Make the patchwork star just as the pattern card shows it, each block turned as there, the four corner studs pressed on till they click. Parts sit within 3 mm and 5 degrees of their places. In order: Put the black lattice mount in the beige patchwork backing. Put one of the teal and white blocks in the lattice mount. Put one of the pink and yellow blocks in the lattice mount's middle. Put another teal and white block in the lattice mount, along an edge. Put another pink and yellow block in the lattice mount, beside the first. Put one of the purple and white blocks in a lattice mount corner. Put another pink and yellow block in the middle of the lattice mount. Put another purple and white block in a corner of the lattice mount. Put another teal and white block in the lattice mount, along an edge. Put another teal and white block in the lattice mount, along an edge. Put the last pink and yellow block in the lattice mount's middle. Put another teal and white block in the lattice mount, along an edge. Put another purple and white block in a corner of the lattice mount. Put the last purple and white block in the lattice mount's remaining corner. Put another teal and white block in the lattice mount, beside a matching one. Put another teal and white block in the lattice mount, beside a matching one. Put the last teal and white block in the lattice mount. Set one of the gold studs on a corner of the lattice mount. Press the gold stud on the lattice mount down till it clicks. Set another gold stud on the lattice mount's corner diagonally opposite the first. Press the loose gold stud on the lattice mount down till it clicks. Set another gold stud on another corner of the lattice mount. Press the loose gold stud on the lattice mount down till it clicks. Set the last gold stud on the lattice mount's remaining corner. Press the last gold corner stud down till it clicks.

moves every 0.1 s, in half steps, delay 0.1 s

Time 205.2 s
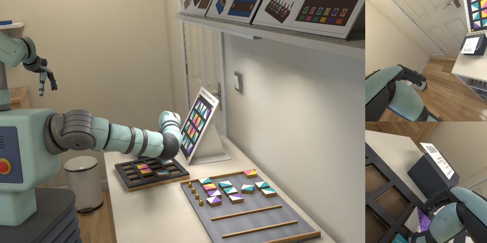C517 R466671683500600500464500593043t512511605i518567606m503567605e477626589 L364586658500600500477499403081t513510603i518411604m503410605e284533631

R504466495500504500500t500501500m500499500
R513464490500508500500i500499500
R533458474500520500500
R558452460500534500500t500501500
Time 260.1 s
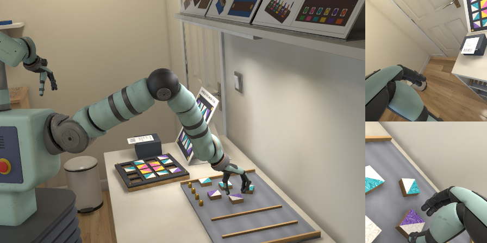C517 R533668583500600500597500525042t513512605i518566606m503567605e482564544 L364586657500600500477500403081t513510603i518411604m503410605e284533631

hold
R498500499t500498500i500502500m500501500
R498510499498502499500
R501518498
R499520497
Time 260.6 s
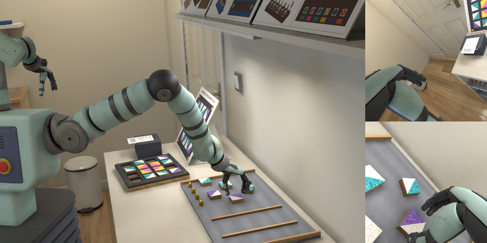C517 R534670583500600500597500524044t513511605i518568606m503567605e484566544 L364586657500600500477499403081t513510603i518411604m503410605e284533631

R498518499
R498510499
hold
hold
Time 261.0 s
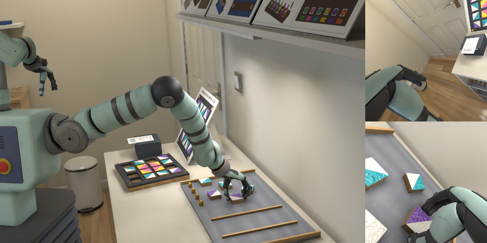C517 R534673583500600499597500524045t513511605i518568606m503568605e485569544 L364586657500600500477499403081t513510603i518411604m503410605e284533631

R496496499t500503500i500497500m500497500
Rt500505500i500495500m500495500
Rt500505500i500495500m500495500
Rt500505500i500494500m500495500
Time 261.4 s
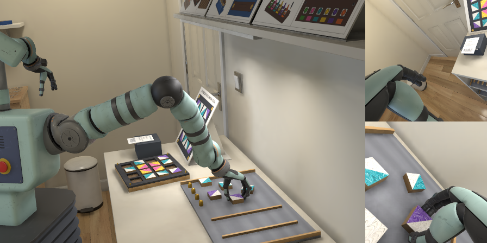C517 R534673583500600499597500524037t513514605i518564606m503564606e485569544 L364586657500600500477499403081t513510603i518411604m503410605e284533631

Rt500501500i500498500m500499500
Rt500506499i500496499m500498499
Rt501512498i499493498m500497499
Rt501515497i499491498m500496498
R496494499
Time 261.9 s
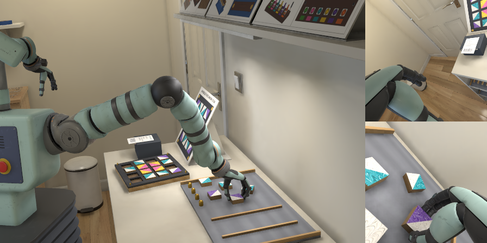C517 R534673583500600499597500524036t513515604i517563605m503563605e485569544 L364586657500600500477499403081t513510603i518411604m503410605e284533631

R499482497t501514497i500490498m500495499
R497468501
R492464514503494499500
R485464533503488499500
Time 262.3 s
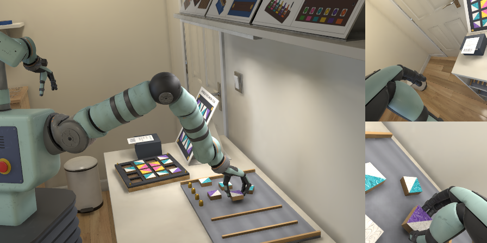C517 R533669584500600500597500526035t513515604i518562605m503563605e483565544 L364586657500600500477499403081t513510603i518411604m503410605e284533631

R475466565500478500500
R461472594500468500500
R453480606500462500500
R446486608500460500500
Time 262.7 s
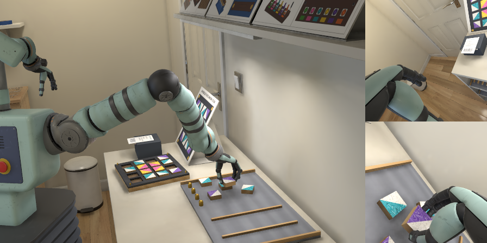C517 R526663603500600500589500546035t513515604i518562605m503563605e484566545 L364586658500600500477499403081t513510603i518411604m503410605e284533631

R440488605502460501500
R433490603502458501500
R428490599502456501500
R422492596502456501500
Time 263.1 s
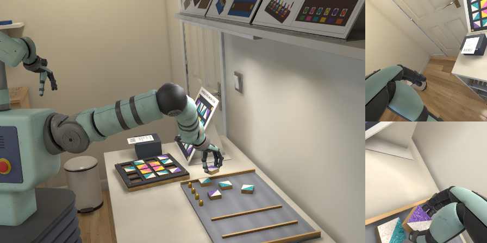C517 R512662626500600500569500572035t513515604i518562605m503563605e488579546 L364586657500600500477500403081t513510603i518411604m503410605e284533631

R414494589502456501500
R409494585502456501500
R404496577503456499500
R398498570503456499500
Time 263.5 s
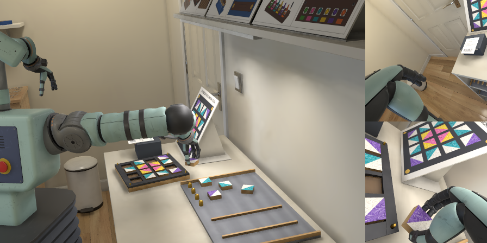C517 R492661646500600500541500591035t513515604i518562605m503563605e491596554 L364586658500600500477500403081t513510603i518411604m503410605e284533631

R394500564500456500500
R392502559500456500500
R389502549502458501500
R385502543501458503500
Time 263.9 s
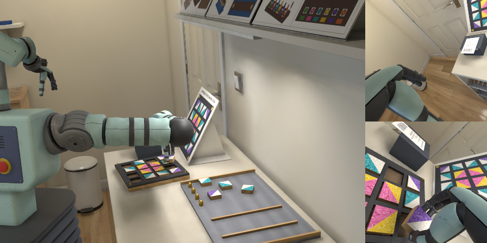C517 R469662659501600500509500600035t513515604i518562605m503563605e490608566 L364586658499600500477500403081t513510603i518411604m503410605e284533631

R381506536501460503500
R381506531502460501500
R381506525500462500500
R388506519500466500500
